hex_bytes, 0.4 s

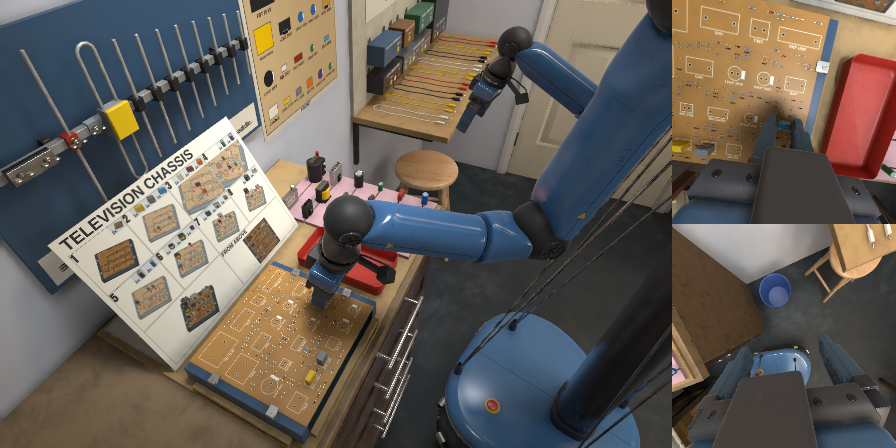R 346 590 1018, -23 96 19, 64 0 77, 94. L -51 633 470, -23 97 12, 47 0 88, 24. Base. Camera 707, -3 69 72, 100 4 0

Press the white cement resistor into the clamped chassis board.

8008008008008008000008438C36FE800800800BF0800800800
